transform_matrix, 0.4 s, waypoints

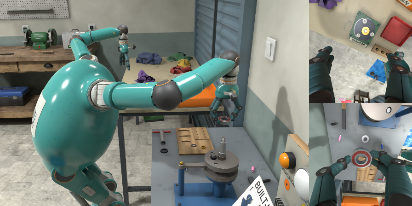R 476 -456 249, 1 0 -100, -97 25 0, 44, tips 0 -30 145, 12 31 146, -12 31 147. L 362 499 252, 1 -1 -100, 0 -100 1, 126, tips 0 75 145, 12 -74 147, -12 -74 147. Base. Camera -145 -1251 726, 35 86 -38, 92 -39 -2
right matrix: -0.247 -0.969 0.005 0.476 -0.969 0.247 0.001 -0.456 -0.002 -0.005 -1.000 0.249; gripper: 0.044; thumb: 0.000 -0.030 0.145; index: 0.012 0.031 0.146; middle: -0.012 0.031 0.147
left matrix: 1.000 0.002 0.009 0.362 0.002 -1.000 -0.005 0.499 0.009 0.006 -1.000 0.252; gripper: 0.126; thumb: 0.000 0.075 0.145; index: 0.012 -0.074 0.147; middle: -0.012 -0.074 0.147
base: 0.000 0.000 0.000

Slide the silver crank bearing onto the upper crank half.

right matrix: -0.213 -0.977 0.006 0.392 -0.977 0.213 0.007 -0.566 -0.008 -0.004 -1.000 0.284; gripper: 0.029; thumb: 0.000 -0.017 0.141; index: 0.012 0.020 0.144; middle: -0.012 0.020 0.145
left matrix: 1.000 0.002 0.009 0.362 0.002 -1.000 -0.005 0.499 0.009 0.005 -1.000 0.252
